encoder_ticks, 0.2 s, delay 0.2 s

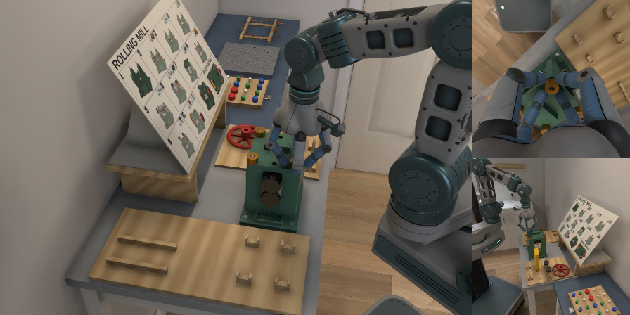R joints -78 68 -6 128 0 58 -33, 358 215 174, 0 0 -100, 71 70 0, 30, tips 0 -25 157, 25 0 157, 0 24 157, -24 0 158. Torso joints 590. Base. Camera -187 835 849, 60 -49 -63, -63 -77 0
1155,2818,1976,3508,2044,2706,1670,30,0,-25,157,25,0,157,0,24,157,-24,0,158,590,0,0,2048

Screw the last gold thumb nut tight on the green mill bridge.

1226,2725,1938,3545,2045,2708,1061,30,0,-24,157,24,0,157,0,24,157,-24,0,158,590,0,0,2048
